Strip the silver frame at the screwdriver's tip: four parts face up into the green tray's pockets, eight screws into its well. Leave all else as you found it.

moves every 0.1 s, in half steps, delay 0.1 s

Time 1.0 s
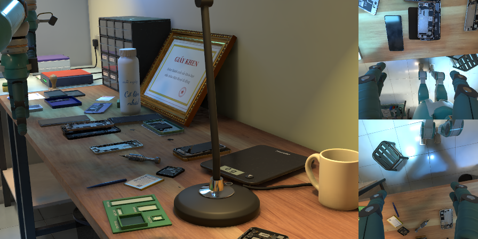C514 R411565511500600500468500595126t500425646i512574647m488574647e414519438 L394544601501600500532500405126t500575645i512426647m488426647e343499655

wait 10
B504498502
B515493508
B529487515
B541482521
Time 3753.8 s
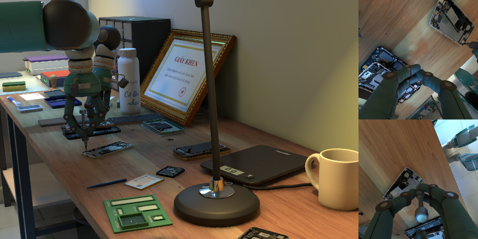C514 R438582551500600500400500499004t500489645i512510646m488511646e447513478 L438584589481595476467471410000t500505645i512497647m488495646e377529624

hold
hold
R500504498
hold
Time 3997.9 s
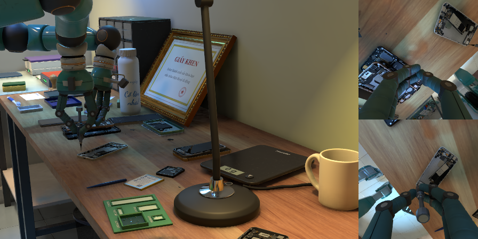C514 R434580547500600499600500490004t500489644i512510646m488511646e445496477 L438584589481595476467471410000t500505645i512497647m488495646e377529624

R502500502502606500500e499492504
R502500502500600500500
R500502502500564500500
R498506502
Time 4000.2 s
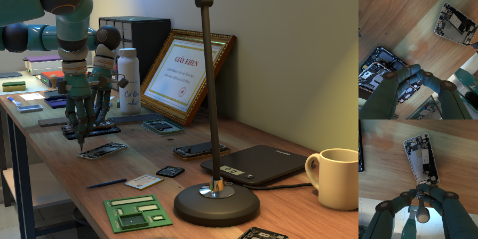C514 R434583547500600500565500424004t500489644i512510646m488511646e445496479 L438584589481595476467471410000t500505645i512497647m488495646e377529624

R500496500
R500492500
R500492500
hold
R500498498
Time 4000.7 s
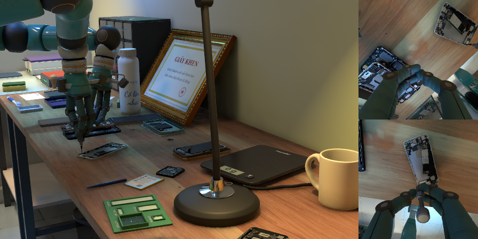C514 R434582547500600500565500424004t500489644i512510646m488511646e445496478 L438584589481595476467471410000t500505645i512497647m488495646e377529624

R500500498
R500502498
hold
R500504500
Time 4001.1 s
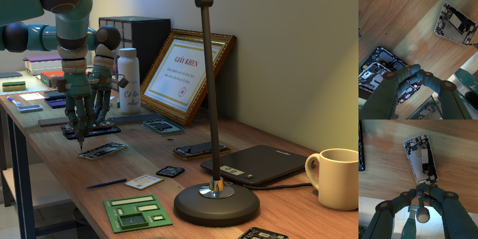C514 R434582547500600500565500424004t500489644i512510646m488511646e445496478 L438584589481595476467471410000t500505645i512497647m488495646e377529624

R500504500
R500504500
R500504500
hold
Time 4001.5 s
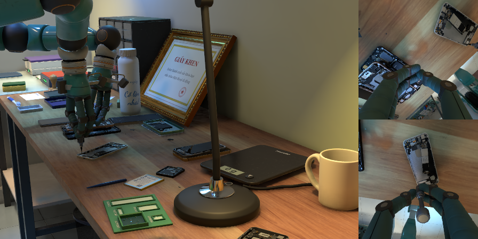C514 R434582547500600500565500424004t500489644i512510646m488511646e445496478 L438584589481595476467471410000t500505645i512497647m488495646e377529624

hold
hold
R500498500
R500494500
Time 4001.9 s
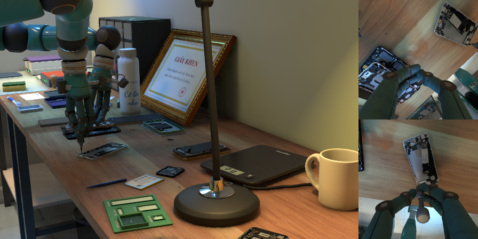C514 R434582547500600500565500424004t500489644i512510646m488511646e445496478 L438584589481595476467471410000t500505645i512497647m488495646e377529624

hold
hold
hold
R500502500
R500504500
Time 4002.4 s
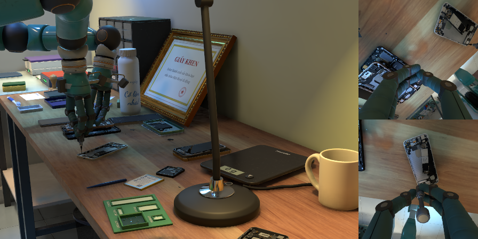C514 R434582547500600500565500424004t500489644i512510646m488511646e445496478 L438584589481595476467471410000t500505645i512497647m488495646e377529624

R500506500
R500504500
R500504500
hold
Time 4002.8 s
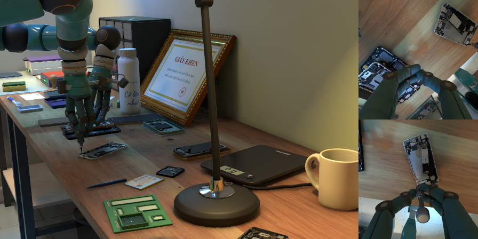C514 R434582547500600500565500424004t500489644i512510646m488511646e445496478 L438584589481595476467471410000t500505645i512497647m488495646e377529624

hold
hold
hold
hold
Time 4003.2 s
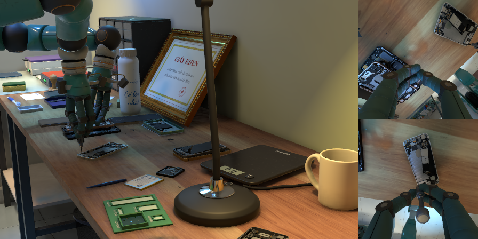C514 R434583547500600500565500424004t500489644i512510646m488511646e445496478 L438584589481595476467471410000t500505645i512497647m488495646e377529624

hold
R500504498500468500500e500500500
R498504498500436500500
R498504498498412500500
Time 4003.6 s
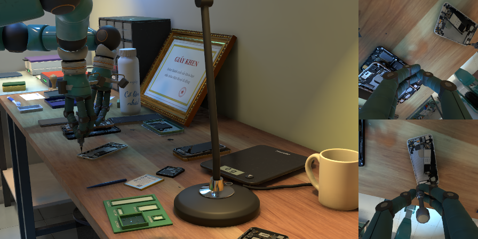C514 R434583547500600500580500440004t500489644i512510646m488511646e445496478 L438584589481595476467471410000t500505645i512497647m488495646e377529624

R500504498498398500500e502506498
R500504498500390500500t500519491m500480490
R499504496500390500500
R499504496498390500500e502506498
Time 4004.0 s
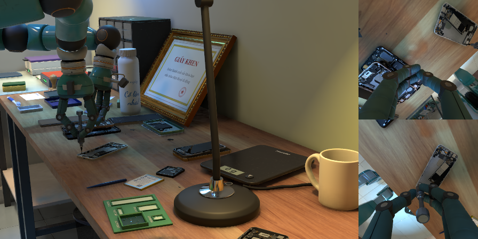C514 R434582546500600500599500512004t500489644i512510646m488511646e446498477 L438584589481595476467471410000t500505645i512497647m488495646e377529624

R499504496498390500500
R502504498498390500500
R502504498498390500500e502506498
R502504498498390500500
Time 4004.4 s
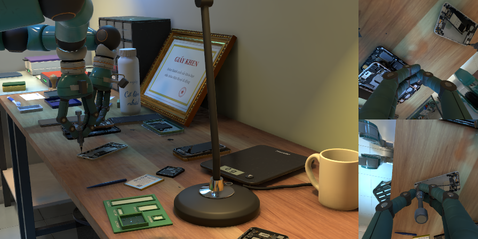C514 R434582546500600500568500573004t500489645i512510646m488511646e446499477 L438584589481595476467471410000t500505645i512497647m488495646e377529624

R502504498498390502500
R502504498500388502500e501506496
R502504498500396500500
R502500500500436500500
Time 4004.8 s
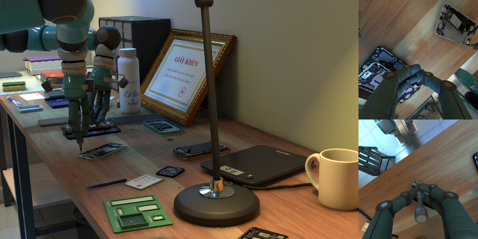C514 R434583546500600500485500599004t500489645i512510646m488511646e446500476 L438584589481595476467471410000t500505645i512497647m488495646e377529624

R502502500500476500500
hold
hold
hold
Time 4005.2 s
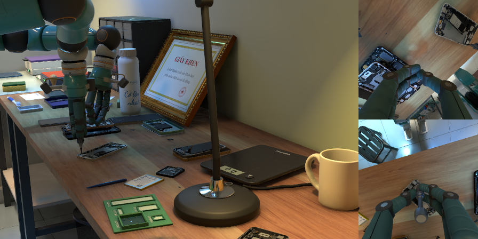C514 R434583546500600500475500597004t500489645i512510646m488511646e446501476 L438584589481595476467471410000t500505645i512497647m488495646e377529624

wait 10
R500496500
R500492500
hold
hold
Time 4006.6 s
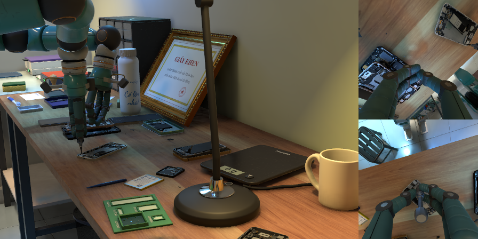C514 R434582546500600500475500597004t500489645i512510646m488511646e446500476 L438584589481595476467471410000t500505645i512497647m488495646e377529624

R500498498
R499500496
hold
R498504498
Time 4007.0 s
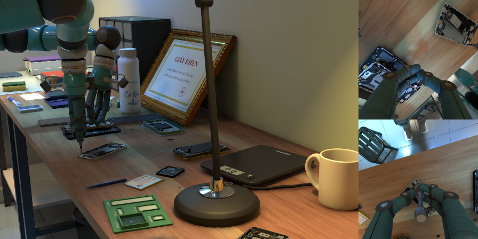C514 R434582545500600500475500597004t500489645i512510646m488511646e446500475 L438584589481595476467471410000t500505645i512497647m488495646e377529624

R500504500
R500504500
R500504500
hold
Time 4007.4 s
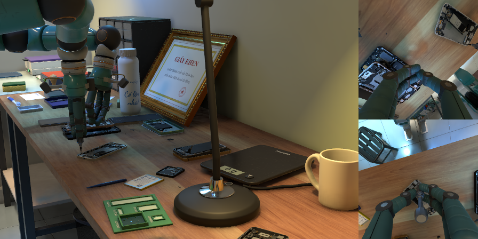C514 R434582545500600500475500597004t500489645i512510646m488511646e446501475 L438584589481595476467471410000t500505645i512497647m488495646e377529624

R500504500
hold
hold
hold
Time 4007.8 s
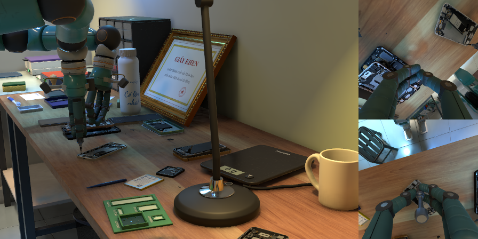C514 R434582545500600500475500597004t500489645i512510646m488511646e446501475 L438584589481595476467471410000t500505645i512497647m488495646e377529624

hold
hold
hold
hold
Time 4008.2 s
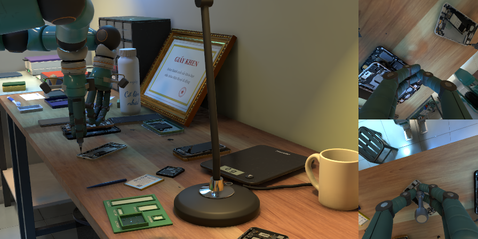C514 R434582545500600500475500597004t500489645i512510646m488511646e446501475 L438584589481595476467471410000t500505645i512497647m488495646e377529624

Rt500520490i500486494m500481491
hold
hold
hold
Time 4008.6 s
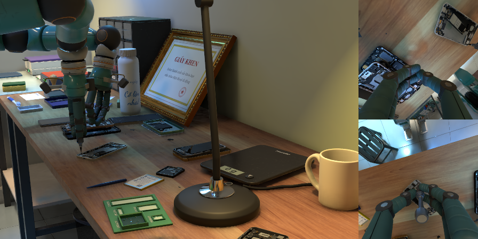C514 R434582545500600500475500597004t500489645i512510646m488511646e446501475 L438584589481595476467471410000t500505645i512497647m488495646e377529624

hold
hold
hold
hold
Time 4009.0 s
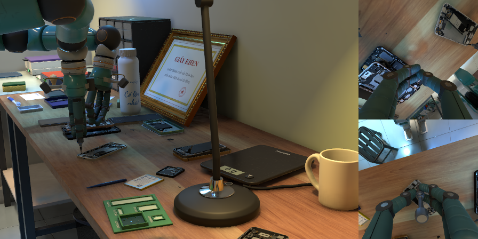C514 R434582545500600500475500597004t500489645i512510646m488511646e446501475 L438584589481595476467471410000t500505645i512497647m488495646e377529624

hold
R500500500
R500496500
R500494500
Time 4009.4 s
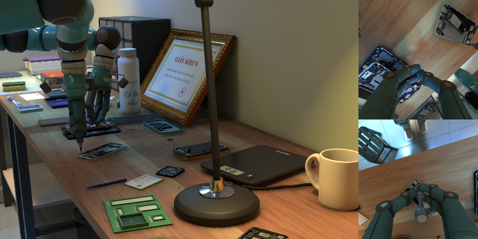C514 R434582545500600500475500597004t500489645i512510646m488511646e446500475 L438584589481595476467471410000t500505645i512497647m488495646e377529624

R500496500
R500500500
R500504500
R500506500
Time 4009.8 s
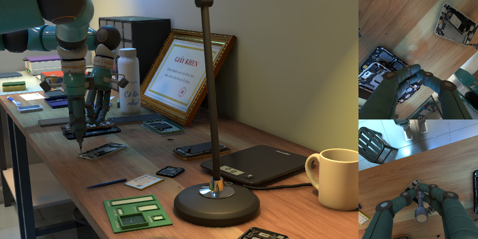C514 R434582545500600500475500597004t500489645i512510646m488511646e446500475 L438584589481595476467471410000t500505645i512497647m488495646e377529624

hold
R500504500
hold
hold
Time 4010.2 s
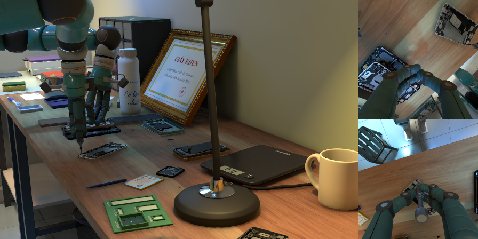C514 R434582545500600500475500597004t500489645i512510646m488511646e446501475 L438584589481595476467471410000t500505645i512497647m488495646e377529624

hold
R500500500
R500496500
R500496500
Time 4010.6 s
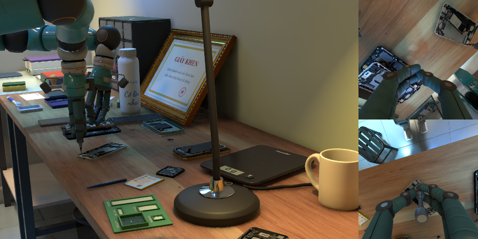C514 R434582545500600500475500597004t500489645i512510646m488511646e446501475 L438584589481595476467471410000t500505645i512497647m488495646e377529624

hold
hold
R500502500
R500504500
hold
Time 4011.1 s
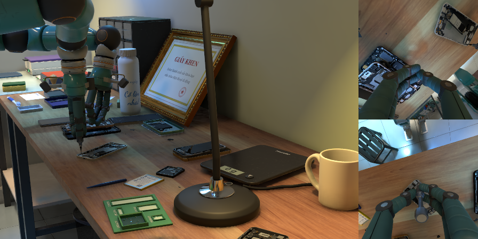C514 R434582545500600500475500597004t500489645i512510646m488511646e446501475 L438584589481595476467471410000t500505645i512497647m488495646e377529624

R500504500
hold
R500504500
hold
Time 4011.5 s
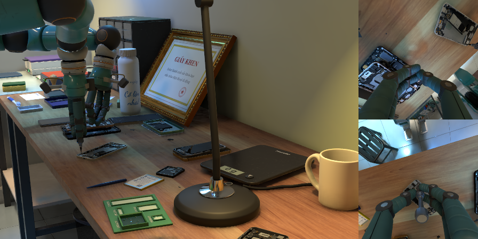C514 R434582545500600500475500597004t500489645i512510646m488511646e446501475 L438584589481595476467471410000t500505645i512497647m488495646e377529624

hold
hold
hold
hold
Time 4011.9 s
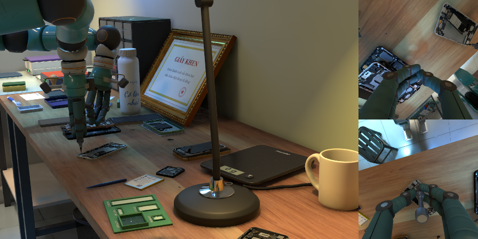C514 R434582545500600500475500597004t500489645i512510646m488511646e446501475 L438584589481595476467471410000t500505645i512497647m488495646e377529624

hold
hold
hold
hold
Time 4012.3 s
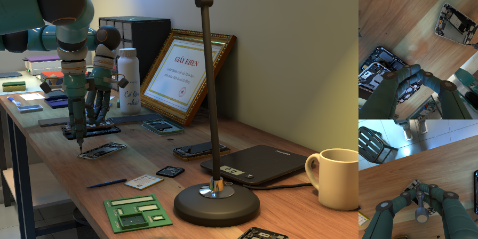C514 R434582545500600500475500597004t500489645i512510646m488511646e446501475 L438584589481595476467471410000t500505645i512497647m488495646e377529624

hold
hold
hold
hold
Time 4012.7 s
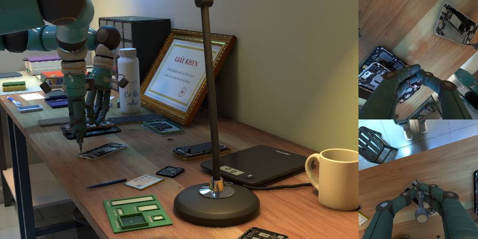C514 R434582545500600500475500597004t500489645i512510646m488511646e446501475 L438584589481595476467471410000t500505645i512497647m488495646e377529624

hold
R500504500498472500500
R500504500498442500500e500498500
R502504500500418500500
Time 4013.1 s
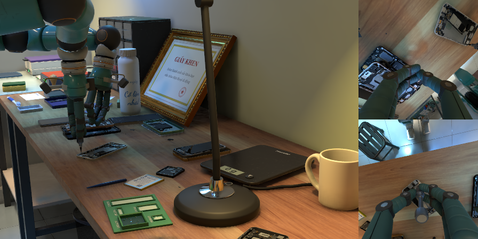C514 R434582545500600500456500590004t500489645i512510646m488511646e446501475 L438584589481595476467471410000t500505645i512497647m488495646e377529624

R502504500500406500500
R502504500498402500500
R502504500498400500500e500504502
R502504500500400500500
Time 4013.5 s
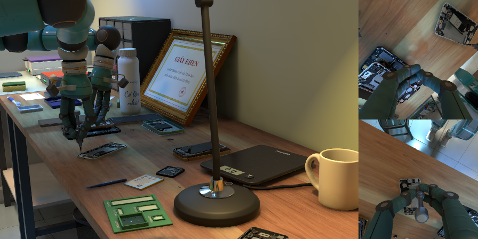C514 R435582546500600500409500541004t500489645i512510646m488511646e446502475 L438584589481595476467471410000t500505645i512497647m488495646e377529624

R502504500500406500500
R502504500498440500500
hold
R500504500500496500500t500521489m500482492
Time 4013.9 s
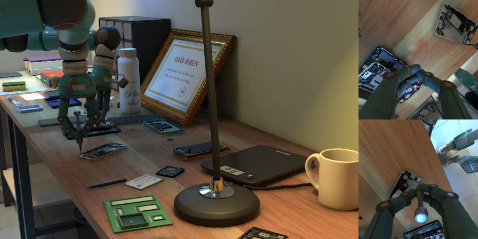C514 R435582546500600500400500497004t500489645i512510646m488511646e447503475 L438584589481595476467471410000t500505645i512497647m488495646e377529624

hold
hold
hold
hold
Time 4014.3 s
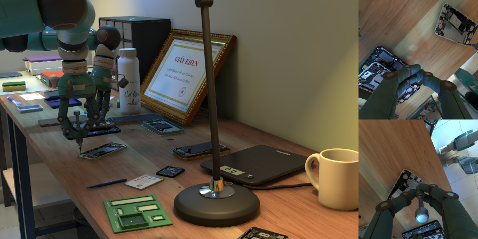C514 R435582546500600500400500497004t500489645i512510646m488511646e447503475 L438584589481595476467471410000t500505645i512497647m488495646e377529624

hold
hold
hold
hold
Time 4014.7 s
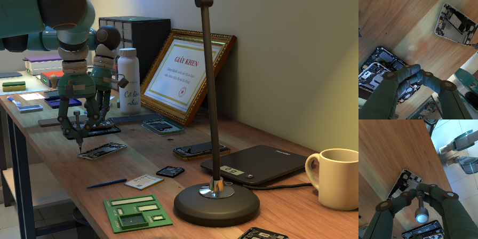C514 R435582546500600500400500497004t500489645i512510646m488511646e447503475 L438584589481595476467471410000t500505645i512497647m488495646e377529624

hold
hold
hold
hold
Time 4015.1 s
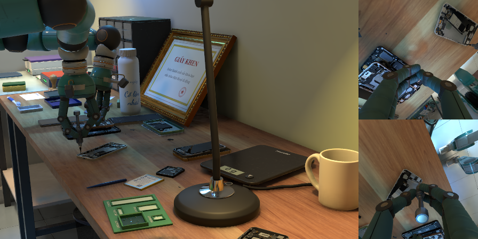C514 R435582546500600500400500497004t500489645i512510646m488511646e447503475 L438584589481595476467471410000t500505645i512497647m488495646e377529624

hold
hold
R502504500500472500500e500498500
R500504500500442500500
